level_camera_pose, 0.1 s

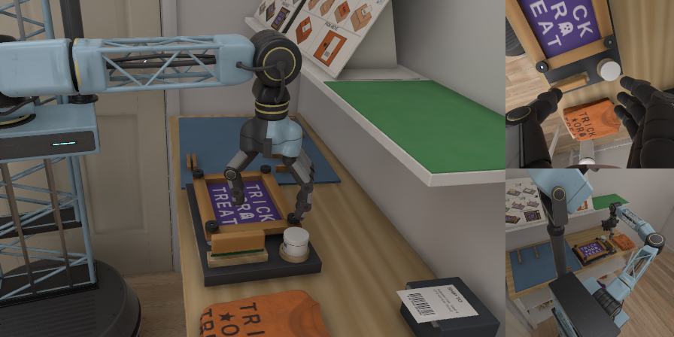R 52 444 758, 4 100 3, 99 -4 -15, 100, tips 0 -62 176, 30 61 178, 0 61 178, -30 61 178. Base. Camera 621, 2 45 89, 100 -4 0
R513611439504600503599496485100t500500500i500500500m500500500r500500500 B500500500

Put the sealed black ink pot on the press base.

R500606435502600502600498499122t500487500i500512500m500512500r500512500
